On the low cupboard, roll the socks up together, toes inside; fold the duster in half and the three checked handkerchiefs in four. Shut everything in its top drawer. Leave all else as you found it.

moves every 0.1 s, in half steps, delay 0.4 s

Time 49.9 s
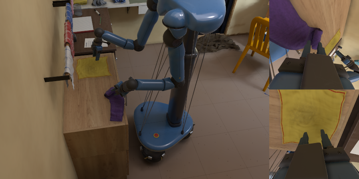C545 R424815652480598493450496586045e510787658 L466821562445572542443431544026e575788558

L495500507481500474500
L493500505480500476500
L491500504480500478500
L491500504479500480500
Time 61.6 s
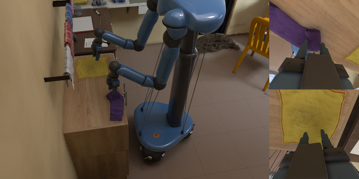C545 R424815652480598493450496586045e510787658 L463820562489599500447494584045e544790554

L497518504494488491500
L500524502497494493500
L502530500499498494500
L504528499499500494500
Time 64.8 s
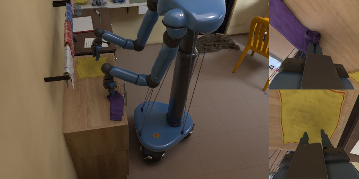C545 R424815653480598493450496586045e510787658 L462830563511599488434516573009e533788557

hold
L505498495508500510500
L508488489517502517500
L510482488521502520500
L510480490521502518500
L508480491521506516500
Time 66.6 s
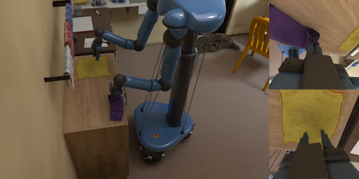C545 R424815652480598493450496586045e510787658 L466820556479591535451460578008e553790552

L508504477514520513500
L508506477512520512500
L508508479508520510500
L508510479505518507500
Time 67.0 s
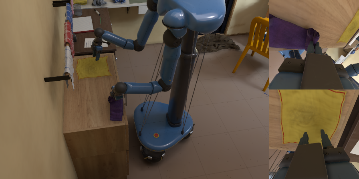C545 R424815652480598493450496586045e510787658 L468821551477583552470444577008e553790552

L508512477503516507500
L508512477499516508500
L506514477496518509500
L506518479496518509500
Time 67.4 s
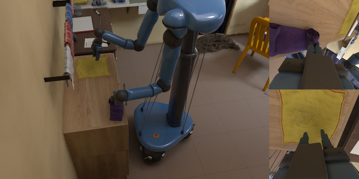C545 R424815652480598493450496586045e510787658 L470822546479575562487435575008e550790550

L506518479496516509500
L505512487497510507500
hold
hold
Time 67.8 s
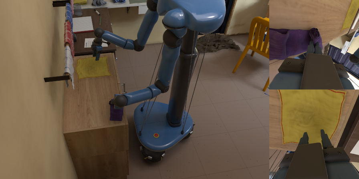C545 R424815652480598493450496586045e510787658 L471824542482574565499434575008e548790547

hold
L498500500495500507510
L496500497491500513500
L498500498492500511500
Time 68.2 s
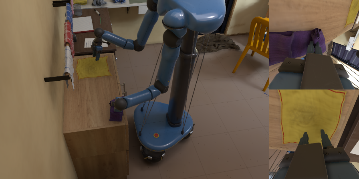C545 R424815652480598493450496586045e510787658 L472827538484574565510436576008e547790546

L500500498494500509500
L500500492495500507500
L499498484495500505500
L500500480495500505500
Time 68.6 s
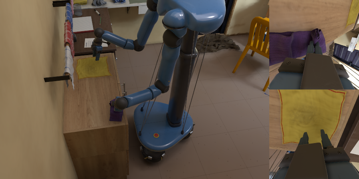C545 R424815652480598493450496586045e510787658 L472827538481575563512438578008e548790548

L501500476495500505500
L499498471495500505500
L499494471495500503500
L500480480495500503500
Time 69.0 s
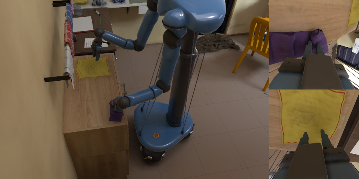C545 R424815652480598493450496586045e510787658 L472827536476577559516443581018e550790549

L500468488493500503532
L498464502486496497500
L495466513480490490500
L496474522476488487500
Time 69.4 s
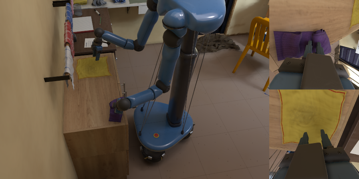C545 R424815652480598493450496586045e510787658 L472827531474578557518446582018e549790547

L496480524478490488500
L496488524479490492500
L495498526477490494500
L495504528476490496500
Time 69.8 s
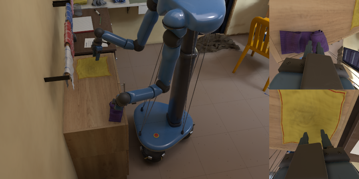C545 R424815652480598493450496586045e510787658 L471820530474584547514455588024e549790548

L494502529476490497500
L496502530476492499500
L496504532476492499500
L496506534476490497500
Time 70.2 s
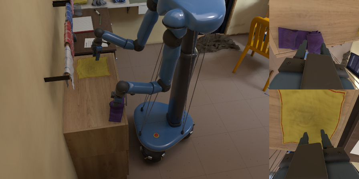C545 R424815652480598493450496586045e510787658 L470817536477593529503471596050e551790551

L498508532476492497500
L498504520486496499500
hold
L500500500500500500500
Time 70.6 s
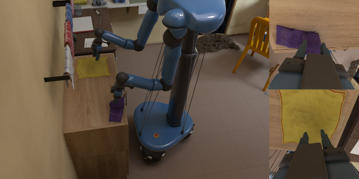C545 R424815652480598493450496586045e510787658 L469818542477597509496490599050e555791553

hold
L502500502500500498503
L501502506495494495500
L500504510490488490500
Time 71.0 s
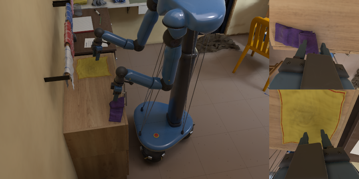C545 R424815652480598493450496586045e510787658 L468819547478597497492501600050e556791553

L502508511486486487500
L502510509487486485500
L503514505490486486500
L502516500492486486500
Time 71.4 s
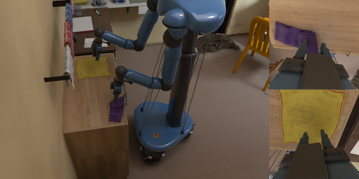C545 R424815652480598493450496586045e510787658 L469819548481598494489504599050e555791553

L504524499494492489500
L502532500497498493500
L502532500499500494500
L502526500499500494500
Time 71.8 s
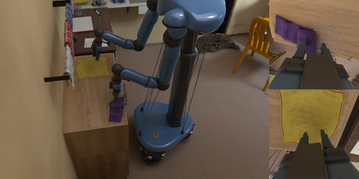C545 R424815652480598493450496586045e510787658 L469822549493598484479515597053e549790553

L502520500500500492500
L504516501500500490500
hold
hold
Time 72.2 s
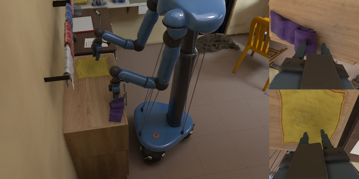C545 R424815652480598493450496586045e510787658 L470828549499598481478518596053e547790554

hold
L502504498502500500491
hold
hold
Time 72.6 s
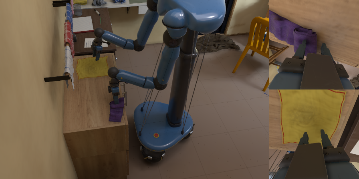C545 R424815652480598493450496586045e510787658 L470831549504598480479520596053e545790554

hold
L500504500500500500492
L501506496498500498500
L503506494496502497490
L503504493492502499490
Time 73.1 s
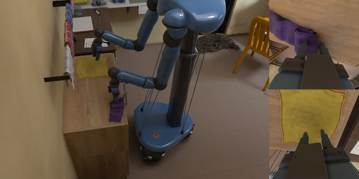C545 R424815652480598493450496586045e510787658 L470831549504598480479520596045e545790554

L501504492494500499492
L501504492
L501504492500500500490
L504502491500500500490
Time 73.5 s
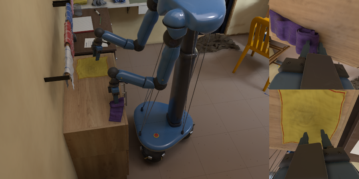C545 R424815652480598493450496586045e510787658 L470831548505597478479523595028e545790554

L504502491502500500494
L502504490502500500494
L501504492
hold
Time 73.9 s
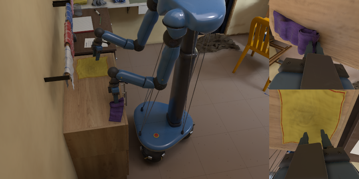C545 R424815653480598493450496586045e510787658 L470830547506596474480526594013e545790554

hold
hold
hold
hold
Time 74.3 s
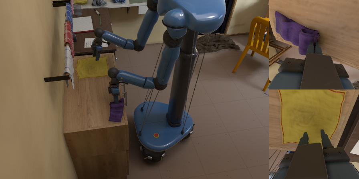C545 R424815653480598493450496586045e510787658 L471830545506597475480526594007e545790554

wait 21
L501498494513500509500
L500492492524500515500
L500488490528502515500
L500486488528502515500
L500484488528502513500
L500482488526504513500
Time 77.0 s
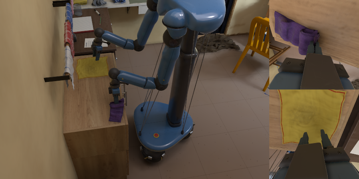C545 R424815653480598493450496586045e510787658 L471829544502598481479519596007e547790553

L499480485524504513500
L499480485524506511500
L499478484522506510500
L501478484522506510500
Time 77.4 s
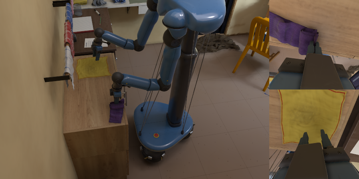C545 R424815652480598493450496586045e510787658 L471826542491600502480496598007e551790552

L501480482522508510500
L499486482520508510500
L500494480517508507500
L500498478515510507500
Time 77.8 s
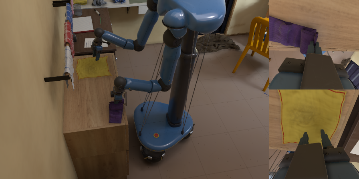C545 R424815652480598493450496586045e510787658 L471822539484597518484480597007e552790552

L501500476513510507500
L501502476511508508500
L499504473510508510500
L499504473508510510500
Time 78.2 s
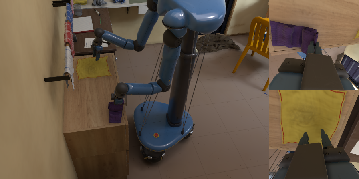C545 R424815652480598493450496586045e510787658 L471819534479591535493462592007e550790550

L499504473506510509500
L499506473504510509500
L501508474503508507500
L503508474501506504500
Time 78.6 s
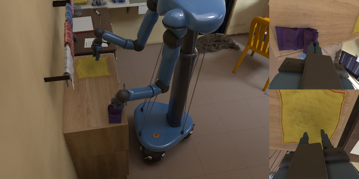C545 R424815652480598493450496586045e510787658 L471820528475586545502454589007e548790548

L501510476499506504500
L501512476500506502500
L501514476500506502500
L501516476500506500500
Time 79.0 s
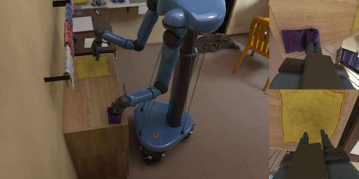C545 R424815652480598493450496586045e510787658 L471821523474583549511452587007e546790545

L501516476500506500500
L502516478500506500500
L501510486
hold
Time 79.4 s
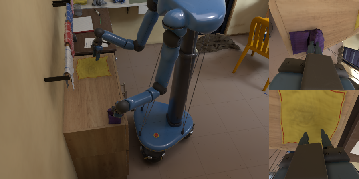C545 R424815652480598493450496586045e510787658 L471824518474582550516452586007e544789542

hold
hold
hold
hold
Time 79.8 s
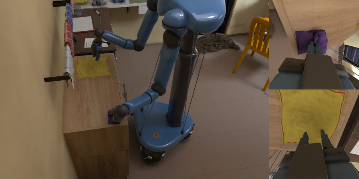C545 R424815652480598493450496586045e510787658 L471827513476582552519452585007e541788539

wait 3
L498500498492500509511
L497500495483500517500
L498500498485500515500
L498502498492500509500
L498504489495500505500
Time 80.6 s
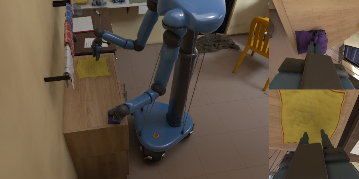C545 R424815652480598493450496586045e510787658 L471827513476582552519452586007e541788539

L499506484495500505500
L500504480495500505500
L499500475493500503500
L499494471493500503500
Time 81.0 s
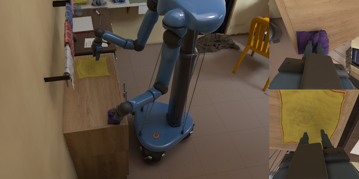C545 R424815653480598493450496586045e510787658 L470827512468584543523463590018e545789542

L499488471493500503500
L500476478495500505500
L499466485495498503532
L498464498493492493500
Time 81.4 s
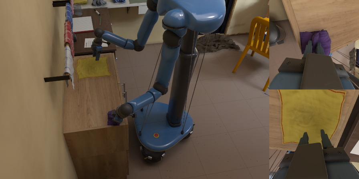C545 R424815652480598493450496586045e510787658 L470828508465585540524467591018e545789542

L498466510491486482500
L499472516492484480500
L498478520492484480500
L498486522489486484500
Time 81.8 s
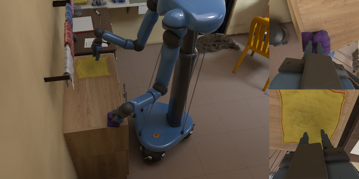C545 R424815652480598493450496586045e510787658 L470822503463586536523471593018e544789540

L500494522485488491500
L503502527482490497500
L507502530479490502500
L512502535477492504500
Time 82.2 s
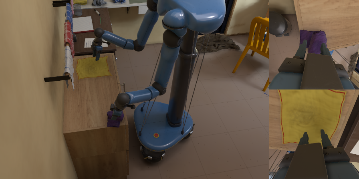C545 R424815652480598493450496586045e510787658 L470817506472592527509475596050e542789541

L515502539475494503500
L518504542475494503500
L521504541479494504500
L513502527487496504500
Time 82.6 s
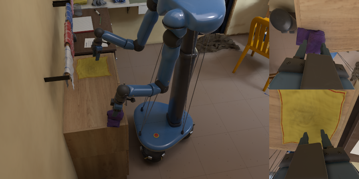C545 R424815652480598493450496586045e510787658 L470816513473596509499490600050e547790547

hold
hold
hold
hold
